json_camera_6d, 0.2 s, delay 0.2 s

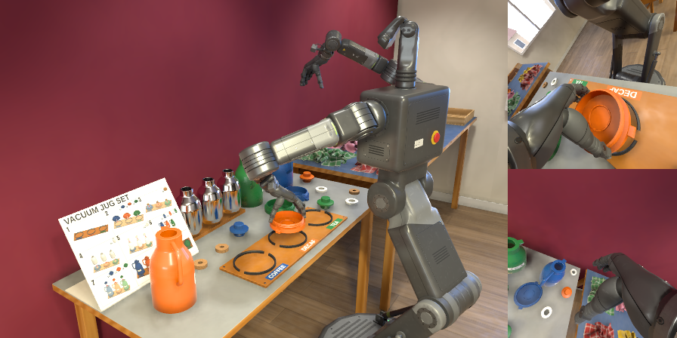R 264 -385 1976, 2 94 33, -65 -24 72, 96, tips 15 -12 123, 21 106 124, 4 106 125, -13 107 122, -28 104 102. L 126 186 1638, 2 94 33, -97 10 -24, 96, tips 16 17 121, 21 -113 120, 4 -113 123, -13 -107 122, -28 -105 102. Base. Camera 811, -2 -94 -33
{"right": {"position": [0.264, -0.385, 1.976], "rotation": [-0.762, 0.230, -0.605, -0.647, -0.238, 0.725], "gripper": 0.096, "thumb": [0.015, -0.012, 0.123], "index": [0.021, 0.106, 0.124], "middle": [0.004, 0.106, 0.125], "ring": [-0.013, 0.107, 0.122], "little": [-0.028, 0.104, 0.102]}, "left": {"position": [0.126, 0.186, 1.638], "rotation": [0.257, 0.314, -0.914, -0.966, 0.104, -0.236], "gripper": 0.096, "thumb": [0.016, 0.017, 0.121], "index": [0.021, -0.113, 0.120], "middle": [0.004, -0.113, 0.123], "ring": [-0.013, -0.107, 0.122], "little": [-0.028, -0.105, 0.102]}, "base": [0.000, 0.000, 0.000]}

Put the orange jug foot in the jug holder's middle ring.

{"right": {"position": [0.263, -0.385, 1.976], "rotation": [-0.762, 0.230, -0.605, -0.647, -0.238, 0.725], "gripper": 0.096, "thumb": [0.015, -0.012, 0.123], "index": [0.021, 0.106, 0.124], "middle": [0.004, 0.106, 0.125], "ring": [-0.013, 0.107, 0.122], "little": [-0.028, 0.104, 0.102]}, "left": {"position": [0.128, 0.198, 1.638], "rotation": [0.200, 0.320, -0.926, -0.980, 0.085, -0.182], "gripper": 0.096, "thumb": [0.013, -0.014, 0.125], "index": [0.020, -0.091, 0.125], "middle": [0.005, -0.091, 0.126], "ring": [-0.012, -0.099, 0.124], "little": [-0.028, -0.105, 0.102]}, "base": [0.000, 0.000, 0.000]}
